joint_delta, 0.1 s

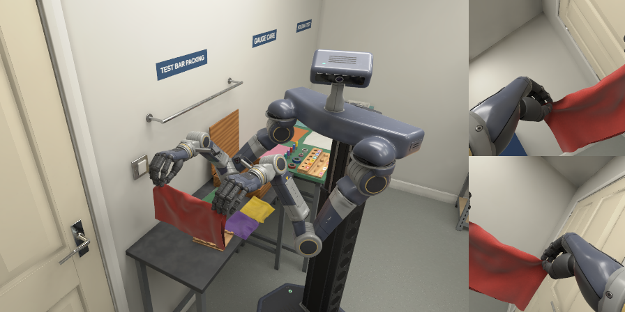R joints 33 49 -35 101 49 -49 -1, 625 -124 1274, 64 43 -64, 59 25 77, 0, tips 14 45 122, 21 56 125, 4 56 124, -12 50 121, -28 54 109. L joints -29 37 -12 113 -54 -81 34, 542 74 1274, 75 17 -64, -59 -25 -77, 0, tips 16 -46 122, 21 -58 125, 3 -56 124, -13 -57 120, -27 -55 109. Torso joints 681. Base. Camera 906 694 1831, -49 -73 -48, -84 55 1

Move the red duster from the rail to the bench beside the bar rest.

R531458489474553527415500t504512495i499492496m500496498r500500500l500500500 L485460490461468519574501t501487494i499511496m500503499r500500500l500500500 B500500500
